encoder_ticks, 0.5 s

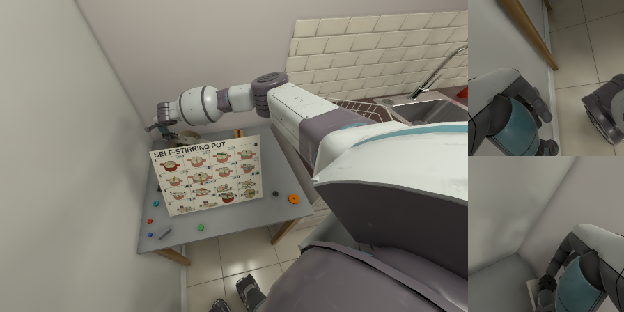R joints 83 31 -97 74 41 -46 66, 874 -125 890, 8 1 -100, 100 3 8, 11, tips 24 35 133, 26 79 135, 8 54 93. L joints -37 18 -9 114 2 -55 19, 79 221 561, -45 -1 -89, -89 0 45, 30, tips 21 -33 153, 30 -83 154, 6 -83 155. Torso joints 558. Base. Head -36 51. Camera 104 -45 1532, 51 -37 -78, -59 -81 0
2998,2397,939,2890,2516,1524,2799,11,24,35,133,26,79,135,8,54,93,1625,2250,1943,3343,2075,1421,2264,30,21,-33,153,30,-83,154,6,-83,155,558,0,0,2048,1638,2629

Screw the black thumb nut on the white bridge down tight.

2998,2397,939,2890,2516,1524,2799,0,24,39,132,27,73,133,9,54,89,1625,2250,1943,3343,2075,1421,2264,30,21,-33,153,30,-84,155,6,-83,155,558,0,0,2048,1639,2629
